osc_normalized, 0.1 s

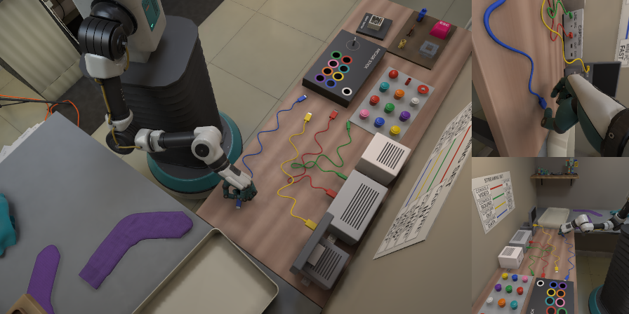R 421 -438 20, 5 -64 -77, 100 7 0, 14, tips 17 26 106, 18 67 108, 7 44 74, -10 40 66, -22 39 60. Base. Camera 565 -708 1012, -17 39 -91, 97 22 -9

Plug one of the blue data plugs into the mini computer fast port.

[0.003, -0.003, -0.025, 0.000, 0.000, 0.000, 0.70, 0.000, 0.000, 0.000, 0.000, 0.000, 0.000, 0.000, 0.000, 0.000, 0.000, 0.000, 0.000, 0.000, 0.000, 0.000, 0.000, 0.000, 0.000]
